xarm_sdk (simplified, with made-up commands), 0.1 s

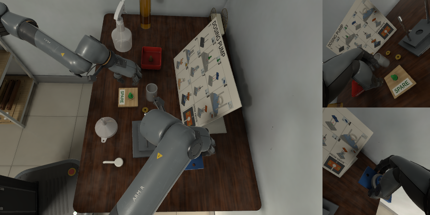R 725 -74 234, 1 -1 -100, 98 -18 1, 53, tips 16 12 123, 27 81 124, 6 81 124, -16 82 122. L 588 270 130, 3 13 -99, -96 28 0, 31, tips 17 -23 123, 26 -71 125, 6 -71 125, -15 -71 121. Camera 555 -217 844, 17 42 -89, 96 -27 5
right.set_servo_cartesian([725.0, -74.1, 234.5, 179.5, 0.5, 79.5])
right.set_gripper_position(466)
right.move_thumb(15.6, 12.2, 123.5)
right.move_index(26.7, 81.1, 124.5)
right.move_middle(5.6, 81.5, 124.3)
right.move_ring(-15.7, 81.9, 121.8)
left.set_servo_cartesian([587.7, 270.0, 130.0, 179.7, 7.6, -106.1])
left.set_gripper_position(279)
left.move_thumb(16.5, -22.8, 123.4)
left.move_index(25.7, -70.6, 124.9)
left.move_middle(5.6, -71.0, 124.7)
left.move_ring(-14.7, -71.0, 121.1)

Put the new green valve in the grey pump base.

right.set_servo_cartesian([725.0, -74.2, 234.8, 179.5, 0.6, 79.4])
right.set_gripper_position(333)
right.move_thumb(16.8, 34.2, 120.5)
right.move_index(26.7, 69.5, 122.9)
right.move_middle(5.6, 74.0, 123.2)
right.move_ring(-16.7, 78.9, 121.3)
left.set_servo_cartesian([585.8, 261.7, 131.6, 179.7, 7.6, -106.1])
left.set_gripper_position(280)
left.move_thumb(16.6, -23.0, 123.4)
left.move_index(25.2, -70.1, 124.3)
left.move_middle(5.6, -70.8, 124.7)
left.move_ring(-15.1, -71.1, 121.1)
